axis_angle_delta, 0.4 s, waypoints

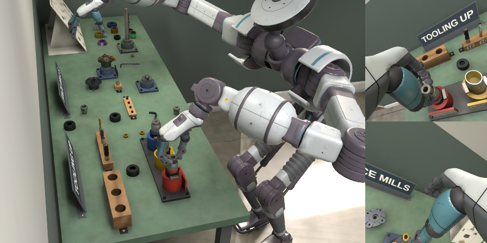R 651 -667 1035, 1 0 -100, 90 -44 1, 116, tips 21 -11 153, 33 124 155, 9 126 154. L 712 176 957, 0 1 -100, -100 6 0, 19, tips 21 -36 153, 34 -75 155, 9 -75 155. Camera 1293 1104 1851, -45 -69 -57, -85 53 4

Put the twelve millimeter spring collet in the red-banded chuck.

right position: 4.4 8.4 -3.3; rotation: 0.01 0.02 -1.00 22.0; gripper: 8.4; thumb: 0.0 1.7 0.1; index: 0.0 -1.8 0.0; middle: 0.0 -1.8 0.0
left position: 0.0 0.4 2.0; rotation: -0.58 0.81 0.10 0.1; gripper: 2.2; thumb: 0.0 0.2 -0.1; index: 0.0 -0.2 0.0; middle: 0.0 -0.2 0.0
